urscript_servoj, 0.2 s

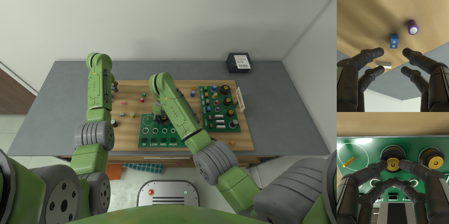R joints -31 -13 77 38 134 132 -108, 440 25 56, -6 0 -100, 1 -100 0, 16, tips 18 -15 146, 18 17 146, -18 5 145, -18 -5 145. L joints 9 7 56 38 20 -103 -20, 627 339 62, 23 25 -94, -74 67 0, 30, tips 18 23 147, 18 -23 146, -18 -23 147, -18 23 146. Torso joints 701. Base. Head 0 60. Camera 99 1 731, 50 0 -87, 0 -100 0
servoj([-0.5351, -0.2336, 1.3399, 0.6711, 2.3306, 2.3059, -1.8878]) # right
rq_move(222) # right
set_thumb([0.018, -0.015, 0.146]) # right
set_index([0.018, 0.017, 0.146]) # right
set_middle([-0.018, 0.005, 0.145]) # right
set_ring([-0.018, -0.005, 0.145]) # right
servoj([0.1581, 0.1261, 0.9787, 0.6563, 0.3423, -1.7908, -0.3520]) # left
rq_move(194) # left
set_thumb([0.018, 0.023, 0.147]) # left
set_index([0.018, -0.023, 0.146]) # left
set_middle([-0.018, -0.023, 0.147]) # left
set_ring([-0.018, 0.023, 0.146]) # left
set_torso([0.701])
set_base([0.000, 0.000, 0.0000])
set_head([0.0015, 1.0493])

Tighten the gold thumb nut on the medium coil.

servoj([-0.5325, -0.2096, 1.2820, 0.7210, 2.3519, 2.3135, -1.4344]) # right
rq_move(252) # right
set_thumb([0.019, 0.014, 0.128]) # right
set_index([0.018, -0.026, 0.118]) # right
set_middle([-0.018, -0.035, 0.113]) # right
set_ring([-0.018, 0.035, 0.113]) # right
servoj([0.1579, 0.1271, 0.9801, 0.6556, 0.3435, -1.7937, -0.3509]) # left
set_index([0.018, -0.023, 0.147]) # left
set_torso([0.700])
set_base([0.000, 0.000, 0.0002])
